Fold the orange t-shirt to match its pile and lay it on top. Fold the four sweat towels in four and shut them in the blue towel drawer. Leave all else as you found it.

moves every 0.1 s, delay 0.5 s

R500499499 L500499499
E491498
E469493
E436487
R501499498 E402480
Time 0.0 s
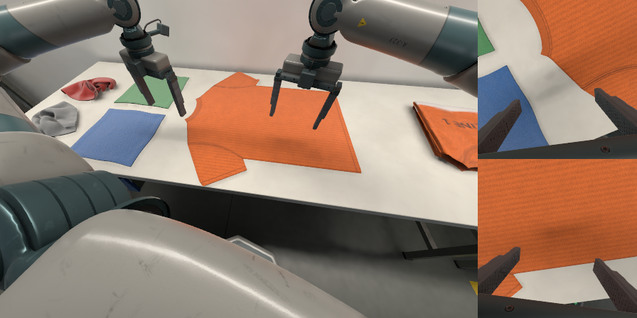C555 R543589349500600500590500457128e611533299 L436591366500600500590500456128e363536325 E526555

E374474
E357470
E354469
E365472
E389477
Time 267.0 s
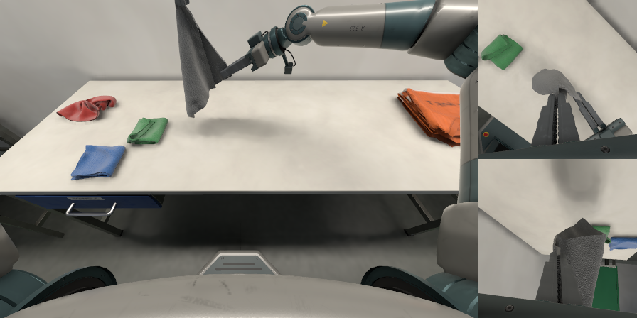C552 R487567395422556526469501405003e607521326 L464521386501598519568486572004e415476306 E500552

R515494494498497492500 L497506497498519503500
R514494494498497492500 L498506497498519503500
R513494494498497492500 L498505498499520504500
R513494494498497492500 L497505497499520504500
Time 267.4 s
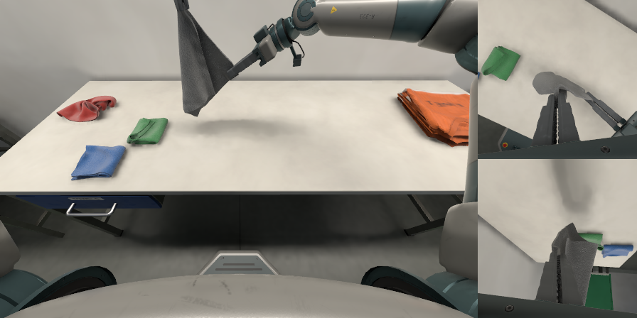C552 R493566393425563521473500404003e608519324 L464523386501598517583490555004e414478307 E500552

R512494494498497492500 L497505497499520504500
R512493494499497492500 L497506497499519503500
R511493494499497492500 L497506497499519503500e498506505
R511493494499496492500 L497506497499519502500e498506505
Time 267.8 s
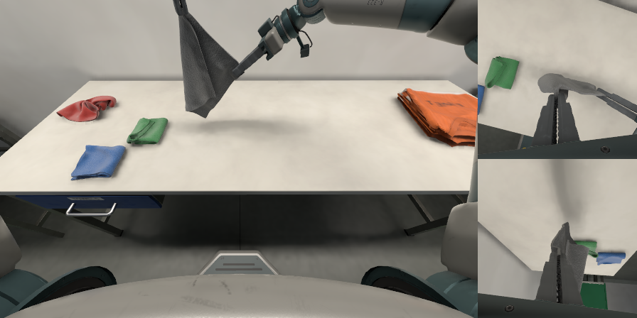C552 R497564392430569518476500403003e608515323 L463526385501599515593494537004e413480309 E500552

R511493493498496492500 L498505497499520502500e498506505
R511493493498497492500 L498506497499520502500
R510493493498497492500 L498506497499520502500
R509493493499497492500 L498506496499520502500
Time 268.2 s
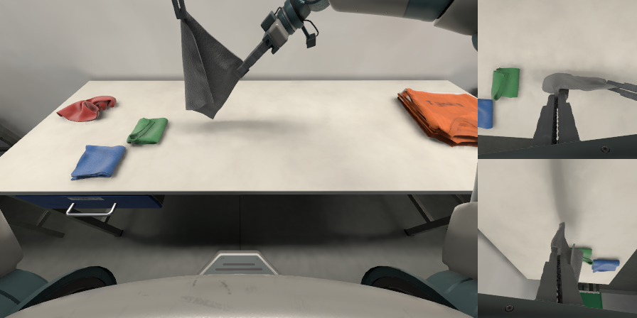C552 R501562391436575515478501402003e607512322 L462528385500599514598498517004e411482310 E500552

R509492493499497492500 L498506496499520502500
R509492493499497492500 L497506496499519502500
R509492493499497492500 L497506496499519502500
R508493493499497492500 L497506496498519502500
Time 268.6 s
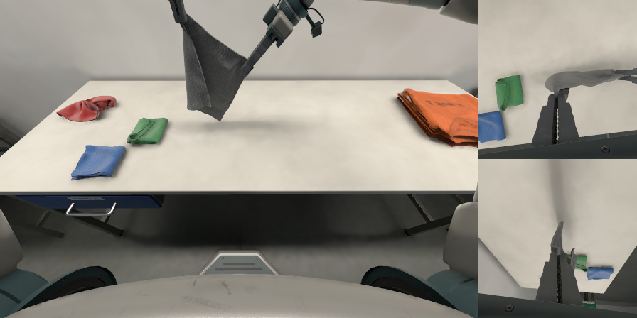C552 R505561389442581511482500402003e605509322 L462530384501599513600500496004e409483311 E500552

R508492494499497492500 L498507496498520502500e499507505
R508492494498497492500 L498506496498520503500
R508493494498497491500 L498506496499520503500
R507493493499497491500 L498506495499520502500
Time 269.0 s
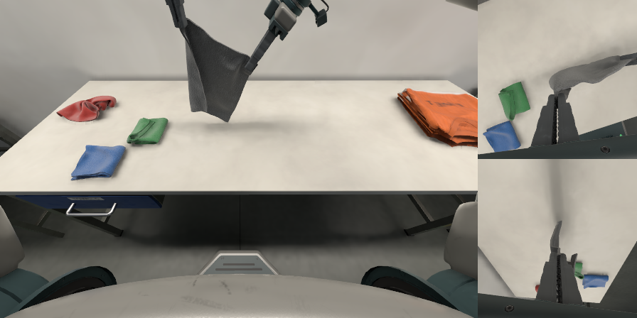C552 R507559387449585508485501401003e603505321 L461532384501599511597502475004e407486312 E500552

R507493494499497491500 L497506495499520502500
R507493493500497492500 L497507495499520502500
R507493494500497492500 L497507495499519502500
R507493494500498492500 L498507495499519502500
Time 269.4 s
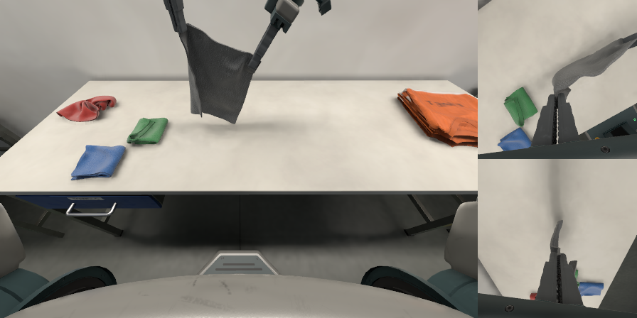C552 R510556386456590505488500401003e599502321 L460534383501600509589504456004e406487313 E500552

R507492494500498492500 L498506495498519502500
R506492493499498492500 L498506495498520501500e498507504
R506493493499497491500 L498506495498520501500
R506493493499497491500e484490499 L498507495499520501500
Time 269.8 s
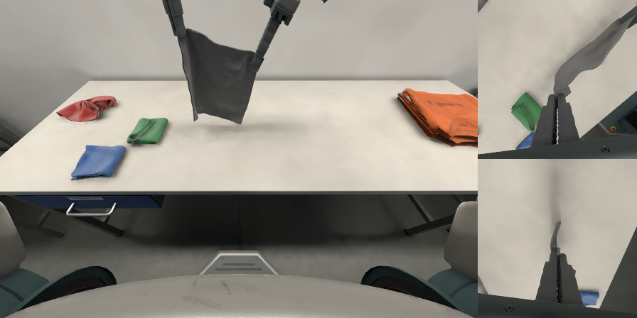C552 R512555384464593504491500400003e596499320 L460536382500600508578505438004e404490314 E500552

R506492493500497491500e485489498 L498507495499520501500
R506492492500498492500e486489498 L498506495499520500500
R505492492500498492500 L498506495498520500500
R506493493500498492500 L498506494498520500500
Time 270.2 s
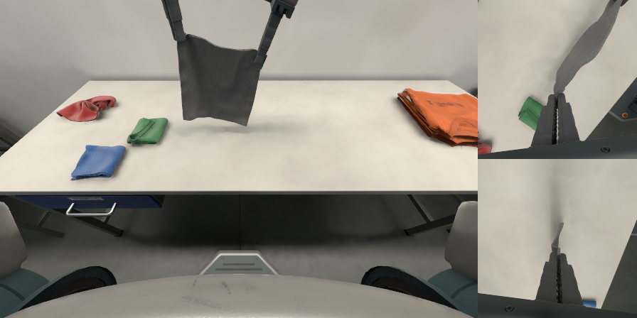C552 R514553382472596503493501400003e593496320 L459538381500600506563504423004e403491315 E500552

R505493493500497492500 L498507494498520501500
R505493493499497492500 L498507494498520501500
R505492493499497492500 L498507494499519501500
R505492493499498492500 L498506494499519501500
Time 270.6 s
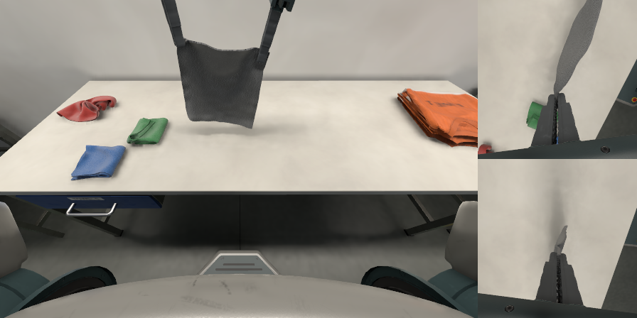C552 R516551381481598502495501400003e589492319 L458541379501600504545504411004e401494316 E500552

R504493493500498492500 L498506494499518501500
R503493493500498492500 L498506495498517501500e499506503
R503494494500498494500 L499505495499515500500
R502495495500498495500 L499503496499512500500
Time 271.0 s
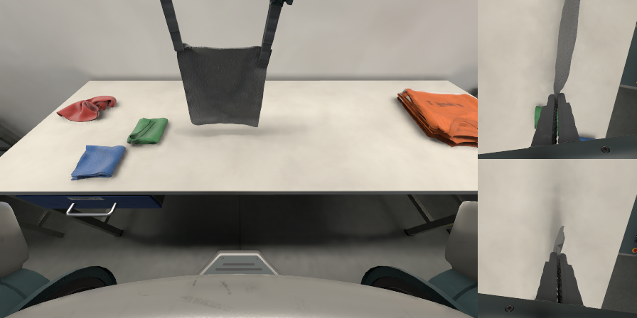C552 R518549379489599501498500400003e585489318 L458543378501600502525502403004e400496317 E500552

L500502497
hold
hold
hold
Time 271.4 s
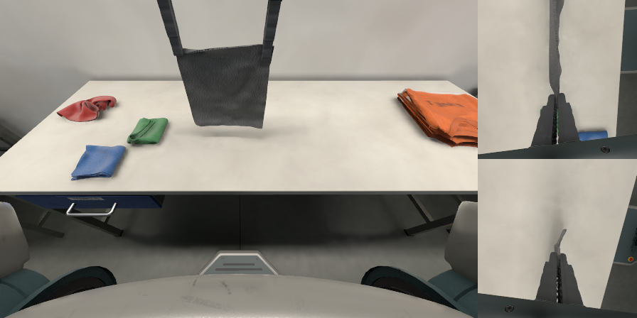C552 R519547377497600500500500400003e581487317 L457546377500600501507501400004e398498317 E500552

hold
hold
L501499498
R502499499 L502498498
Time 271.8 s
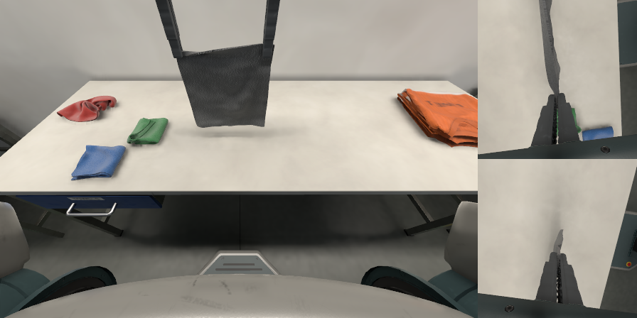C552 R519546377500600500501500400003e580486317 L457546376500600500501500400004e398499318 E500552

hold
hold
hold
hold
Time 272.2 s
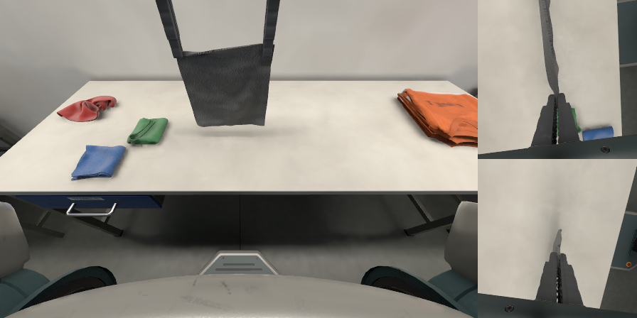C552 R519546377500600500501500400003e580486317 L457546376500600500501500400004e398499318 E500552

R500499498
R499499500 L499500500
R496500507 L495500508
R491501517 L490502517
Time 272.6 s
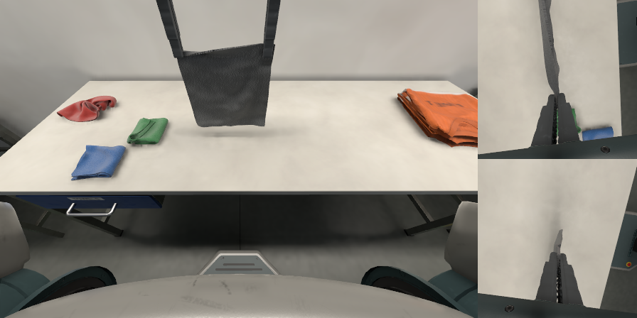C552 R519546377500600500501500400003e580486317 L457546376500600500501500400004e398499318 E500552

R485505528 L484504528
R481509534 L479508534500501501500
R480513533 L478512533
R482516527 L480516527e507512510
R488520514 L487521514
R494525500 L493525502
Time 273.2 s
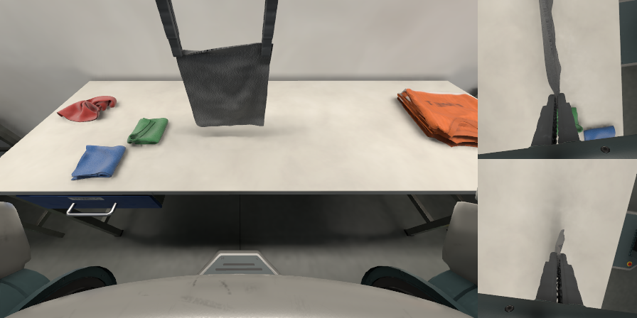C552 R517547381500600500501500400003e576488320 L455547381501600500501500400004e399500319 E500552

R499532486e513505502 L498531487
R501537476 L500536476
R502538469 L500539469
R501538466 L500538466e472515492
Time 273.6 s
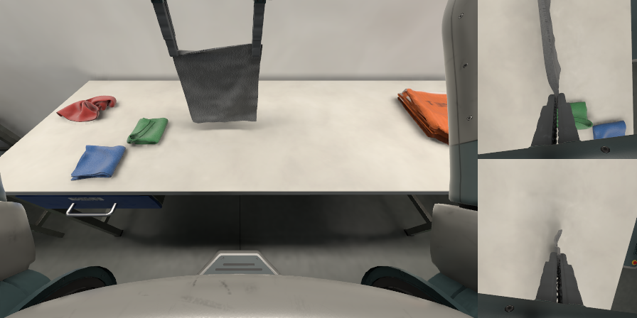C552 R511551390500600500501500400003e566494325 L449552390500600499500499400004e401504322 E500552

R501536465 L500536465e474513491
R501535465 L501535465
R501533464 L501534464
R501532463 L501533463
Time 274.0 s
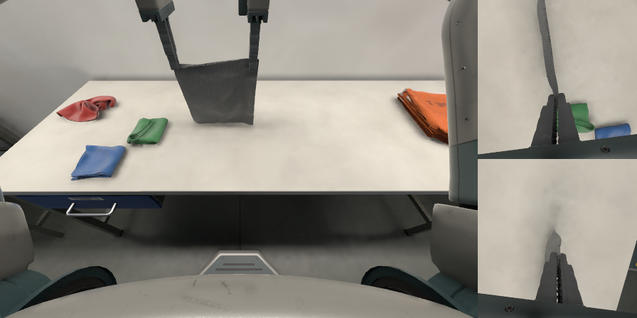C552 R510562385500600501501501400003e571495325 L448562385499600501500501400004e393508320 E500552

R501531463 L501531462
R501530462e511501498 L500530462
R502530462e509501498 L501530462e482511492
R502530462e507500499 L501530461e484510492
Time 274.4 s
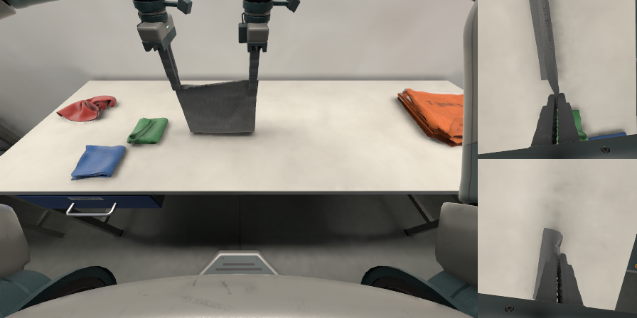C552 R510574375500600501501501400003e578495324 L448573375499600501500501400004e385512317 E500552

R501530462 L501530462e485510493
R501529462 L500530461e486512494
R501529461 L500529461e486513494
R501528461 L501529461e487514495
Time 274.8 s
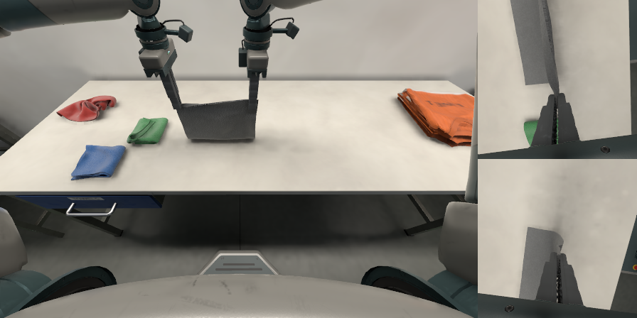C552 R511585362500600501501501400003e583495323 L448585362500600501500501400004e378515314 E500552

R501527460 L501528460e488512495
R502527460 L501527460e489510495
R502525459 L501525459
R502524458 L501523459
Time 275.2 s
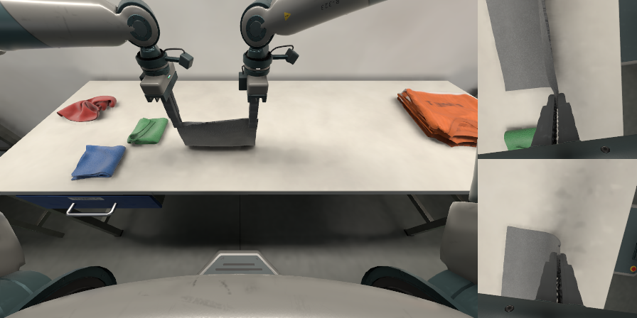C552 R511593352500600501501501400003e584494322 L448593352500600501500501400004e373519312 E500552

R501520459 L500520459
R501517462 L500518462
R501514467 L500514467
R501510473 L500510473
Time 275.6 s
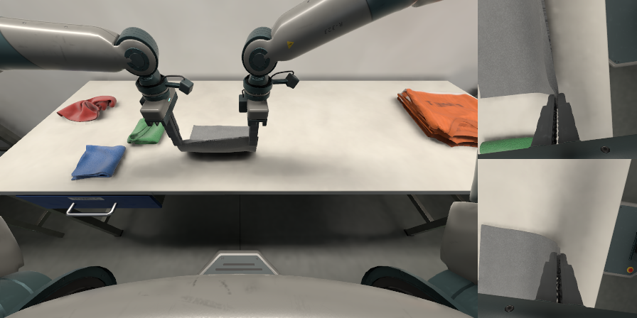C552 R511602340500600501501501400003e584494322 L448602340500600501500501400004e370522310 E500552

R501506482 L501506482
hold
hold
hold
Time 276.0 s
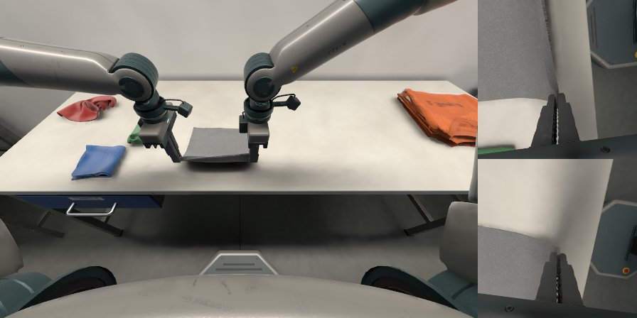C552 R511608329500600501501501400003e582494322 L448608328500600501500501400004e368525309 E500552

hold
R501496502498500500500 L501495503498500500500
R501491505496500500500 L501491508496500500500
R502486510493500500500e511507502 L502486515494500500500
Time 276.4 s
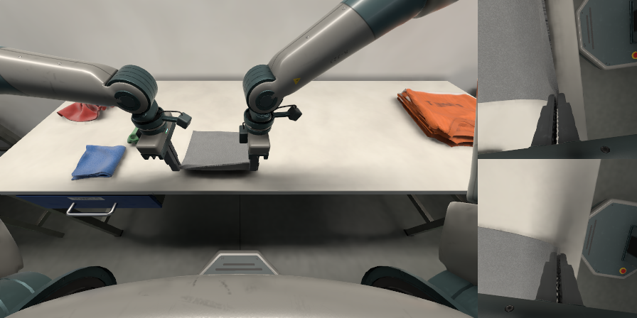C552 R511610324500600500501500400003e580494323 L449610324500600500500500400004e367525309 E500552

R502483513491499500500 L503484521492500500500
R502484519489499500500 L504484526490500500500e514495511
R502485523487499500500 L504485531488500500500e518497515
R503488529486500500500 L504488534487501500500e522500519
R503491533486500500500 L504490536487501500500
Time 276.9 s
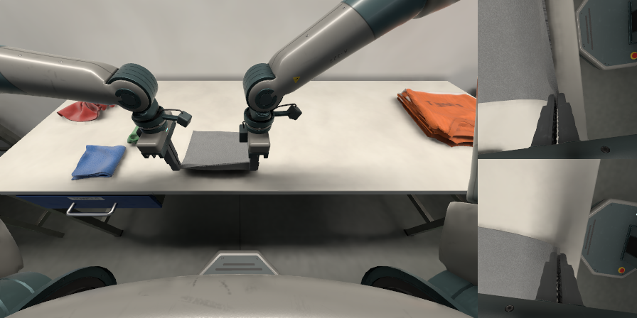C552 R511608325500600498501498400003e582495323 L449609325500600498501498400004e368525309 E500552

R503493536487500500500 L505492537487500500500
R503495537487500500500 L504494537487500500500
R503499537488500500500 L505498537487500500500
R504503537488500500500 L505502537488500500500
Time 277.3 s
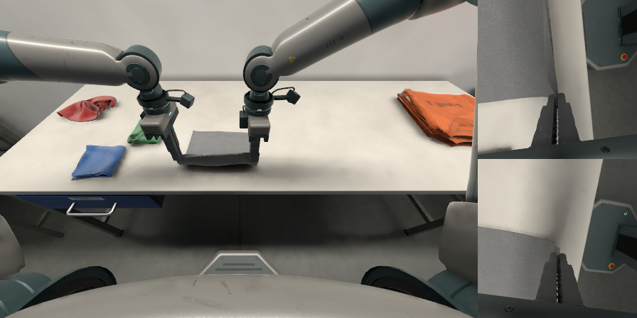C552 R511604331500599486501486401003e586500325 L449604334500599487501487401004e372524313 E500552

R503508536489500500500 L505507537489500501500e537515527
R504511535489500500500 L505511537489500501500e540517527
R503515534490500500500 L504514535490500501500e540520526
R503517533491500500500 L504516534490500500500e540522524
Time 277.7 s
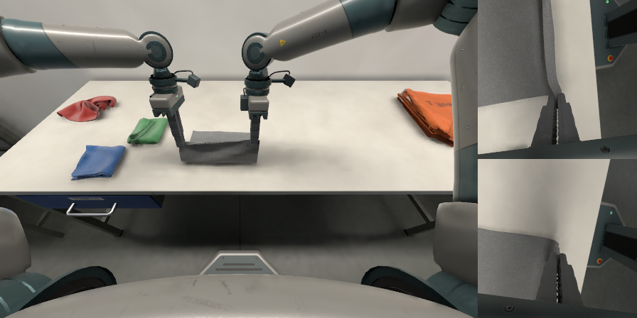C552 R512602343500596472501472404003e585509330 L450602345500596472500472404004e380526320 E500552

R502520531492500500500 L503520532492500500500
R501522529493500500500 L502523530493500500500
R500524525494500500500 L501525527495500500500
R500524522495500499500 L500525523496500501500
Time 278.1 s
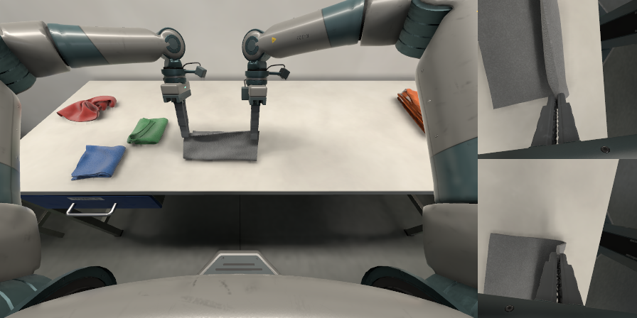C552 R513604354500592460501460408003e579519335 L452604357500592460500460408004e391531328 E500552

R500522518 L499522519497500501500
R500518513497499500500 L499518514497500501500
R501512508 L499512508
R500506503499500500500
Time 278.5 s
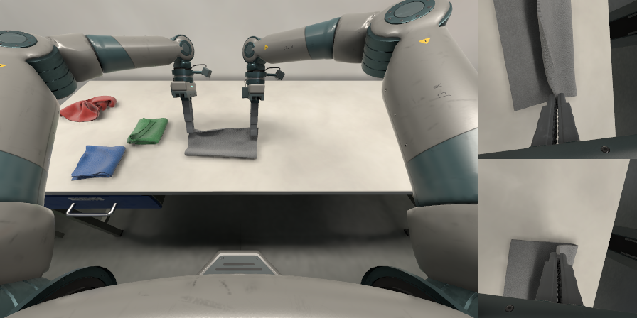C552 R513611364500587451501451413003e571530339 L453611368501587451500451413004e402539334 E500552

hold
hold
hold
L501499499
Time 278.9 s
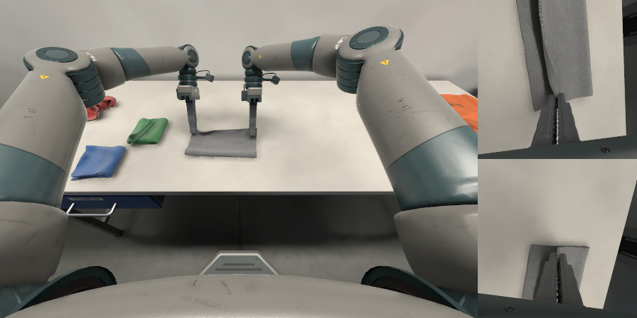C552 R513618370501585448501448415003e564538341 L453618374500585448501448415004e409545337 E500552

R501500499500500500515 L501499499500500500514
hold
hold
hold
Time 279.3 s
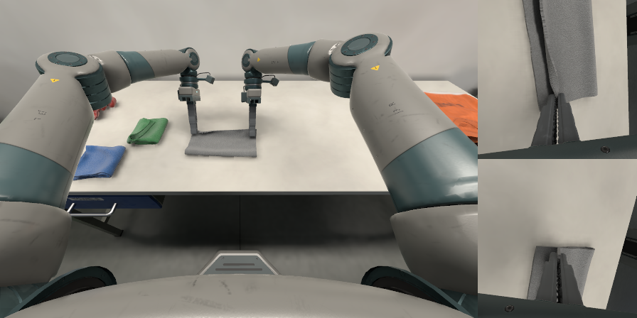C552 R513619371501585447501447415003e564539341 L452619374500585447501447415004e410545337 E500552

hold
hold
hold
R500499500502500500500 L500499501502500500500
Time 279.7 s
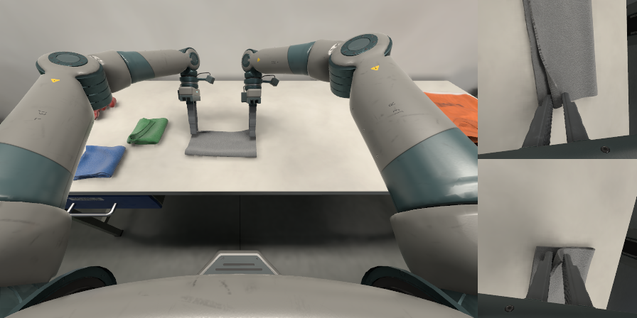C552 R513619371501585447501447415018e564539341 L452619375500585447501447415018e410545337 E500552

R500499502503500500500 L500499503503500500500
R500498505506500500500 L500499505506500500500
R500498508508500501500 L500499507508500500500
R500499510510500501500e503488498 L500499509510500500500e494491497
R500499511511500501500e504488498 L500499511511500500500
R500499511512500500500 L500499512512500500500
R500499511512500500500 L500499512512500500500
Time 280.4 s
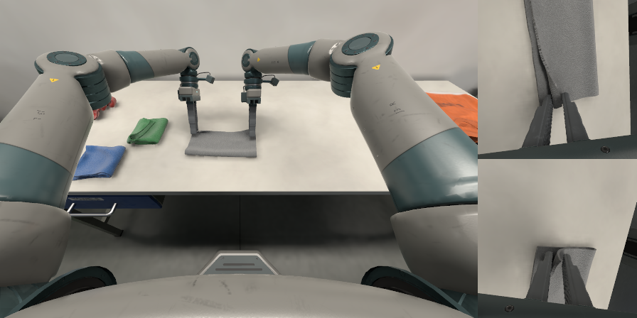C552 R513619372501586449501449414018e564538341 L452619375500586449501449414018e409545337 E500552

R500499512513500500500 L500500512512500500500
R500500512512500500500 L500500512512500500500
R500500512512500500500 L501500512512500500500
R500500512512500500500 L501499512513500500500
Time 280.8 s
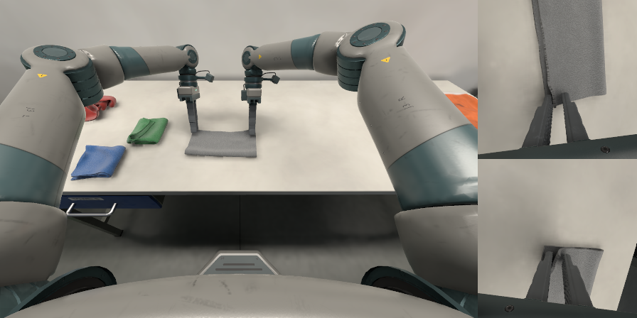C552 R513619375500591459501459409018e566533340 L452619379500591459501459409018e406541336 E500552

R501500512513500500500 L500500512513500500500
R501500512512500500500 L500499512512500499500
R500498511511500501500 L501498511511500499500
R500496511509500501500 L501495511510500500500
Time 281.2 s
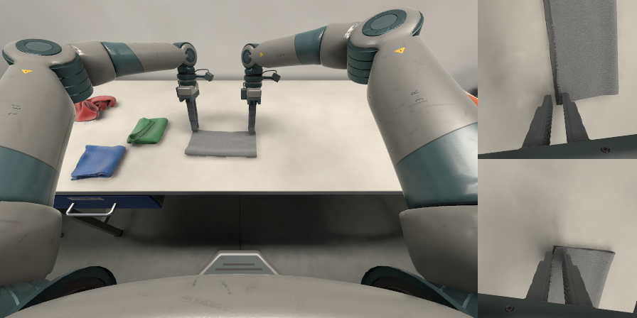C552 R513619379500596471501471404018e569529339 L452619383500596471501471404018e403539334 E500552

R500488510507500501500 L501488510e501492499
R500481509 L501481509e505490500
R501476507502500500500 L501477507e507488500
R501478505 L500477505
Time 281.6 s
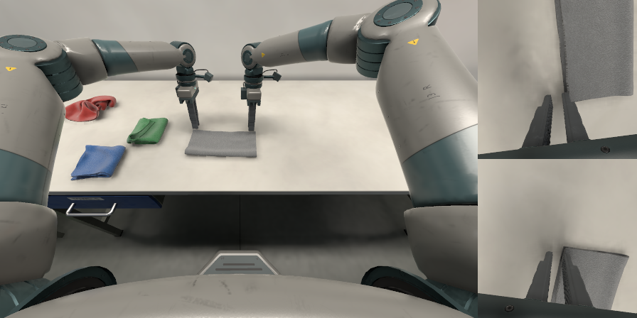C552 R513619383501599484501484401018e571525338 L452619387500599484501484401018e399537332 E500552

R500484502 L500483503
hold
hold
R501498499
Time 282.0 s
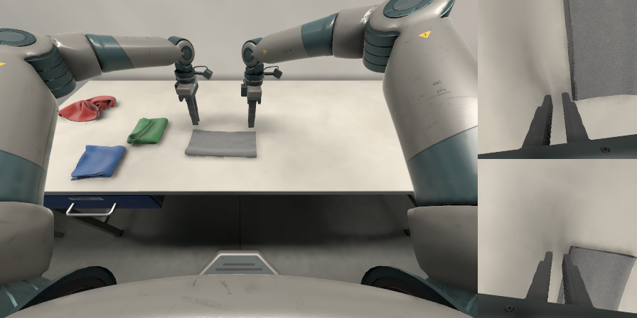C552 R513615387500599490501490401018e572522337 L452615390500599490501490401018e399534332 E500552

hold
hold
R501497498501497500500 L495494498501498500500
R501495497501494500500 L489489498502495500500
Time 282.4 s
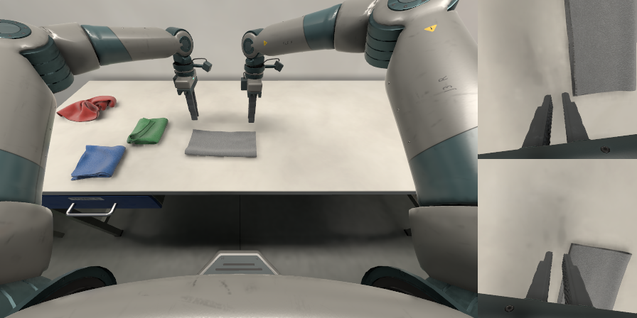C552 R512611387500599490501490401018e572521337 L452611391500599490501490401018e400532332 E500552

R501492495502489501500 L481481498503492500500
R501489493502486501500 L475475497503489500500
R501488491503482501500 L469471496504486501500
R502487491503480501500e506491496 L465469495504484501500
R501488490504478501500 L462469494505484501500
R502488490504478501500 L460471493505483501500e471485478
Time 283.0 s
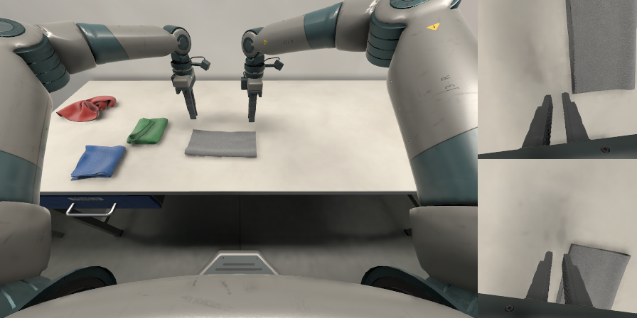C552 R513610387500600491506491401018e572520336 L449609391500600491505491401018e397530330 E500552

R501490489504478501500 L459475492504484501500e473485478
R502491489503478501500 L459479491503484501504
R502493489503478501500 L458482490502484501500
R502496489503478502504 L457483489501485500500
